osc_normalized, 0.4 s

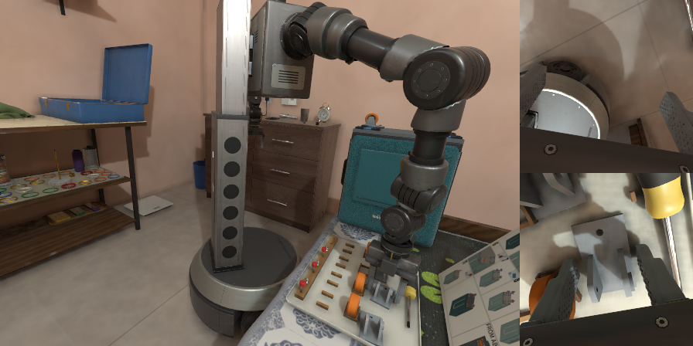R 211 -564 505, 1 0 -100, 56 -83 1, 56. L 131 525 674, 0 -1 -100, 100 4 0, 110. Base. Camera -270 -944 959, 29 91 -29, 96 -28 6

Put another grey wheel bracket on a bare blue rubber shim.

[0.002, -0.001, -0.035, 0.000, 0.000, 0.000, -0.02, 0.000, 0.000, 0.000, 0.000, 0.000, 0.000, -1.00, 0.000, 0.000, 0.000]
